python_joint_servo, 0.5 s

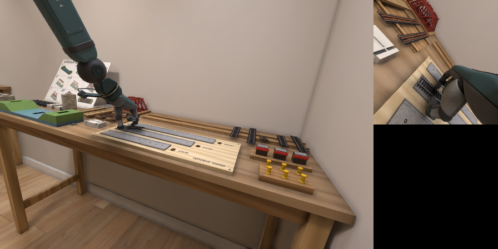R joints 64 49 104 -13 -19, 321 -540 17, -14 -16 -98, 65 -76 3, 14, tips 16 26 107, 18 66 108, 7 45 65. Torso joints 643. Base. Camera -320 -470 226, 87 -41 -27, -41 -91 8
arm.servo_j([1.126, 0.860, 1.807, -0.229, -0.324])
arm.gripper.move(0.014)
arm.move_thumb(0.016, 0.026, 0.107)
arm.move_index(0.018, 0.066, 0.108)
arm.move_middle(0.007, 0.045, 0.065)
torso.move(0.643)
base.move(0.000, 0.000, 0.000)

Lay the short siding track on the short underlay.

arm.gripper.move(0.020)
arm.move_thumb(0.015, 0.021, 0.107)
arm.move_index(0.017, 0.070, 0.108)
